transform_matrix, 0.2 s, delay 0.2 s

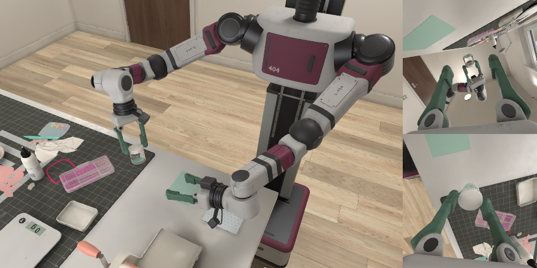R 464 -368 891, 15 20 -97, 89 -46 4, 47. L 517 -173 856, -6 -95 -30, 97 -12 19, 75. Camera 988 136 1563, -66 -34 -67, -45 89 0
right matrix: 0.433 0.888 0.152 0.464 0.866 -0.457 0.203 -0.368 0.250 0.043 -0.967 0.891; gripper: 0.047
left matrix: 0.215 0.975 -0.058 0.517 0.283 -0.119 -0.952 -0.173 -0.935 0.189 -0.301 0.856; gripper: 0.075

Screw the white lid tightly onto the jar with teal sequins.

right matrix: 0.445 0.891 0.094 0.433 0.882 -0.454 0.128 -0.463 0.156 0.026 -0.987 0.888; gripper: 0.036
left matrix: 0.215 0.975 -0.057 0.518 0.283 -0.118 -0.952 -0.173 -0.935 0.189 -0.301 0.857
